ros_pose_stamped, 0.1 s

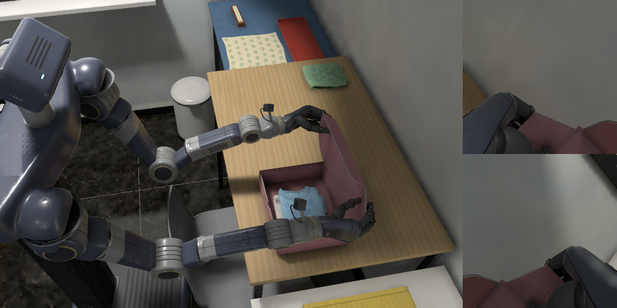R 790 -92 1095, 70 71 -10, 71 -69 12, 15, tips 15 31 124, 21 61 125, 4 60 125, -12 61 122, -28 64 109. L 751 190 1092, 87 -49 -10, -50 -86 -12, 14, tips 15 -32 125, 21 -62 126, 4 -61 126, -13 -61 121, -28 -64 109. Base. Camera 445 -641 1996, 1 63 -78, 100 -3 -1
right_pose: {position: {x: 0.7902, y: -0.0921, z: 1.0952}, orientation: {x: -0.664, y: -0.327, z: -0.635, w: 0.220}}
right_gripper: {position: 0.0145}
right_thumb: {thumb_x: 0.0147, thumb_y: 0.0313, thumb_z: 0.1244}
right_index: {index_x: 0.0212, index_y: 0.0613, index_z: 0.1251}
right_middle: {middle_x: 0.0038, middle_y: 0.0603, middle_z: 0.1255}
right_ring: {ring_x: -0.0123, ring_y: 0.0610, ring_z: 0.1219}
right_little: {little_x: -0.0278, little_y: 0.0637, little_z: 0.1093}
left_pose: {position: {x: 0.7511, y: 0.1900, z: 1.0923}, orientation: {x: 0.704, y: -0.231, z: 0.658, w: 0.131}}
left_gripper: {position: 0.0143}
left_thumb: {thumb_x: 0.0149, thumb_y: -0.0322, thumb_z: 0.1246}
left_index: {index_x: 0.0212, index_y: -0.0622, index_z: 0.1260}
left_middle: {middle_x: 0.0041, middle_y: -0.0607, middle_z: 0.1256}
left_ring: {ring_x: -0.0128, ring_y: -0.0608, ring_z: 0.1213}
left_little: {little_x: -0.0281, little_y: -0.0636, little_z: 0.1088}
base: {forward: 0.0000, left: 0.0000, turn_left: 0.000}

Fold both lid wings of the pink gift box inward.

right_pose: {position: {x: 0.7906, y: -0.0914, z: 1.0922}, orientation: {x: -0.671, y: -0.320, z: -0.635, w: 0.213}}
right_gripper: {position: 0.0108}
right_thumb: {thumb_x: 0.0149, thumb_y: 0.0342, thumb_z: 0.1240}
right_index: {index_x: 0.0212, index_y: 0.0600, index_z: 0.1247}
right_middle: {middle_x: 0.0038, middle_y: 0.0601, middle_z: 0.1251}
right_ring: {ring_x: -0.0123, ring_y: 0.0609, ring_z: 0.1219}
right_little: {little_x: -0.0275, little_y: 0.0628, little_z: 0.1092}
left_pose: {position: {x: 0.7510, y: 0.1892, z: 1.0918}, orientation: {x: 0.708, y: -0.222, z: 0.659, w: 0.122}}
left_gripper: {position: 0.0119}
left_thumb: {thumb_x: 0.0151, thumb_y: -0.0331, thumb_z: 0.1245}
left_index: {index_x: 0.0212, index_y: -0.0596, index_z: 0.1249}
left_middle: {middle_x: 0.0041, middle_y: -0.0607, middle_z: 0.1257}
left_little: {little_x: -0.0271, little_y: -0.0626, little_z: 0.1088}
base: {forward: 0.0000, left: -0.0001, turn_left: 0.000}
